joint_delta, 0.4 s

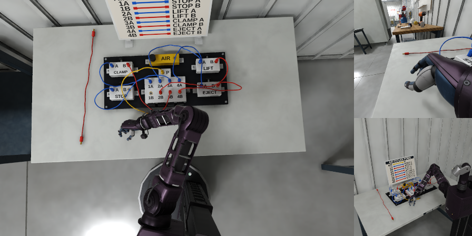R joints 47 109 -102 116 44 24 78, 302 -358 913, 23 68 -70, 97 -25 7, 14, tips 12 21 104, 13 58 105, 6 37 62, -8 34 56, -18 32 50. Torso joints 681. Base. Camera 44 -372 2113, 3 -10 -99, -98 -21 -1

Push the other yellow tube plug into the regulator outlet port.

R437599625607510309565501t500500500i500500500m500499500r500500499l500500500 B500500500
